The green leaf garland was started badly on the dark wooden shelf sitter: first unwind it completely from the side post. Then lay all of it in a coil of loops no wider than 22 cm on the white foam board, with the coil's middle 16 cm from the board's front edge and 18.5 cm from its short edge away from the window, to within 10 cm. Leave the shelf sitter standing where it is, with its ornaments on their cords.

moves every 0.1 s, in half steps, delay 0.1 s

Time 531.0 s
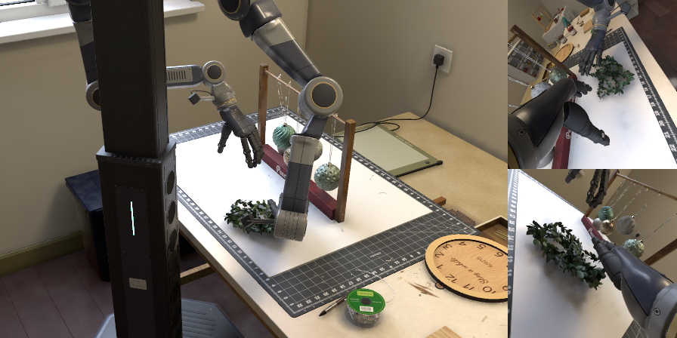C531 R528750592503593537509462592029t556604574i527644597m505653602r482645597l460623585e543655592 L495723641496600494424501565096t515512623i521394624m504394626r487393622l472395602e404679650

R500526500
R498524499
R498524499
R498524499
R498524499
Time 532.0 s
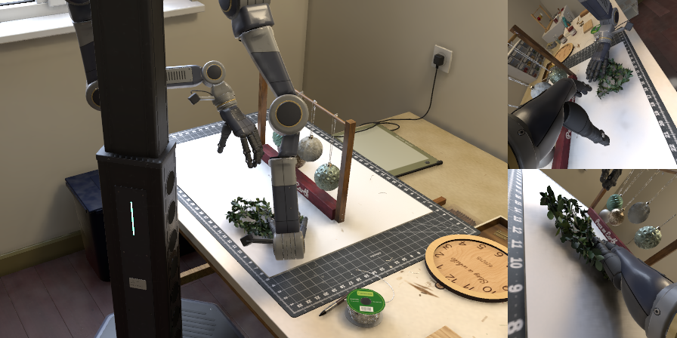C531 R528765592503593538509462592029t556604574i527644597m505653602r482645597l460623585e525663586 L495723641496600494424501565096t515512623i521394624m504394626r487393622l472395602e404679650

R498486499t499500501
R500474500e549484517
R500468500e548484519
R498466499t501500500e544482515
R498464499e541482512
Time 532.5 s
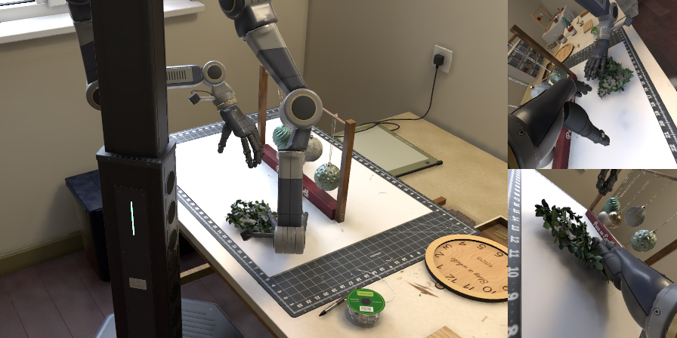C531 R528759592503593537509463592029t556604575i527644597m505653602r482645597l460623585e532661589 L495723641496600494424501565096t515512623i521394624m504394626r487393622l472395602e404679650

R498464499t501500500
R498466499
R498468499
R498468499
R498470499t499500500
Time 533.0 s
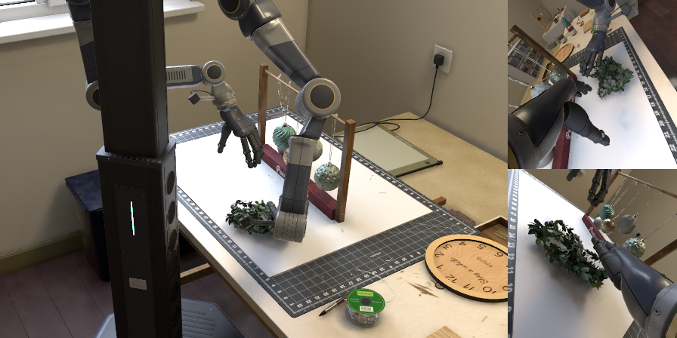C531 R528750592503593537509463592030t556604574i527644597m505653602r482645597l460623585e542656592 L495723641496600494424501565096t515512623i521394624m504394626r487393622l472395602e404679650

R498480499
hold
hold
hold
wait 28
R500478483496498500500 L492492503
